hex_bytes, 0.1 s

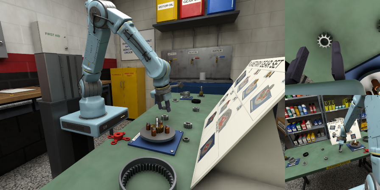R 110 198 637, 23 96 17, 59 0 -81, 45. Camera 256, -1 20 98, 100 3 0

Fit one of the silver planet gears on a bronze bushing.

7F880581A8008008005E8
